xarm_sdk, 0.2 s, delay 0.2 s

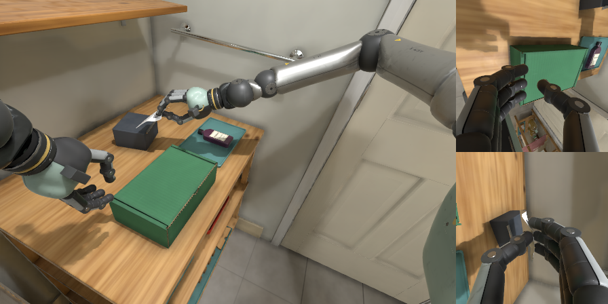R 724 -279 178, 84 37 -39, 39 7 92, 0, tips 0 -7 144, 23 4 146, 0 8 147, -23 8 146. L 640 8 171, 2 -48 -88, 4 -87 48, 14, tips 0 17 145, 23 -15 147, 0 -15 147, -23 -15 147. Base. Camera 327 171 522, 28 -72 -63, -88 -45 13
right.set_servo_cartesian([724.1, -279.0, 178.1, 112.9, -5.1, 111.5])
right.set_gripper_position(0)
right.move_thumb(0.0, -6.9, 143.8)
right.move_index(23.0, 4.0, 145.8)
right.move_middle(0.0, 7.7, 146.6)
right.move_ring(-23.0, 7.6, 145.8)
left.set_servo_cartesian([639.6, 7.6, 171.0, 151.1, -0.2, 2.5])
left.set_gripper_position(95)
left.move_thumb(0.0, 17.0, 144.8)
left.move_index(23.0, -14.6, 146.9)
left.move_middle(0.0, -14.8, 146.7)
left.move_ring(-23.0, -14.8, 146.6)
base.move(0.0, 0.0, 0.0)

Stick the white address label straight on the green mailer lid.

right.set_servo_cartesian([666.2, -201.2, 196.0, 116.8, -5.8, 103.4])
right.move_thumb(0.0, -4.6, 143.1)
right.move_index(23.0, 3.6, 145.6)
right.move_middle(0.0, 4.3, 145.2)
right.move_ring(-23.0, 7.8, 145.6)
left.set_servo_cartesian([639.9, 7.4, 172.1, 151.1, -0.2, 2.5])
left.set_gripper_position(93)
left.move_thumb(0.0, 17.2, 144.8)
left.move_index(23.0, -14.7, 146.9)
left.move_middle(0.0, -14.7, 146.7)
left.move_ring(-23.0, -14.6, 146.8)
